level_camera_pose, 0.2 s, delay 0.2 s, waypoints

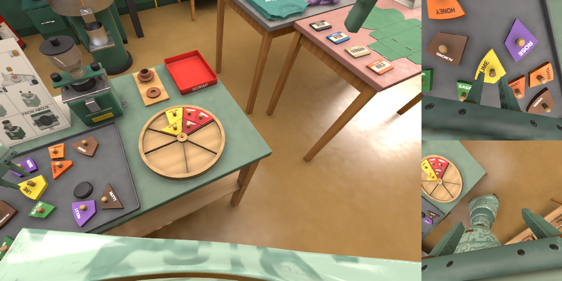R 220 112 224, 0 100 0, 100 0 -7, 110. L -541 528 199, 2 100 1, 27 -2 96, 28. Base. Camera 1397, 0 85 53, 100 0 0
R555528306500600500600500493110 L365632300502600501527498596028 B500500500

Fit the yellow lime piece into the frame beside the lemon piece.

R555528306500600500600500492110 L365635300502600501526498597028
